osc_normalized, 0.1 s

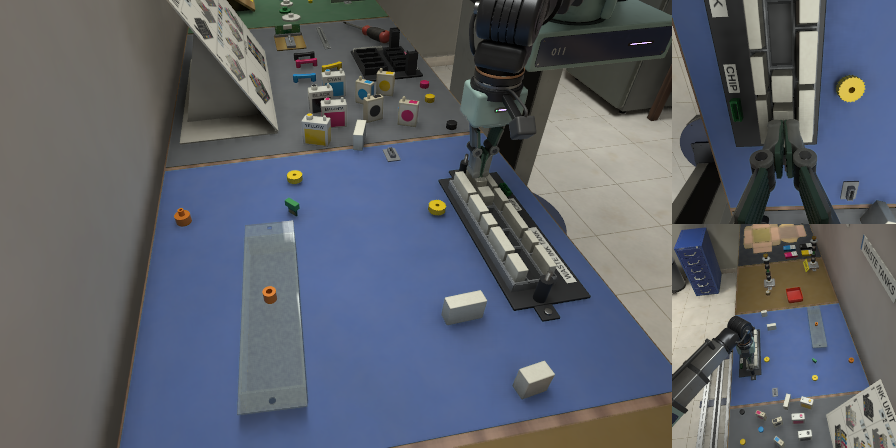R 537 -421 60, 0 0 -100, 0 -100 0, 1. Base. Camera 1093 -734 480, -74 11 -66, 17 98 -2

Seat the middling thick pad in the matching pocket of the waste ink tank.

[0.000, 0.000, -0.006, 0.000, 0.000, 0.000, 0.96, 0.000, 0.000, 0.000]
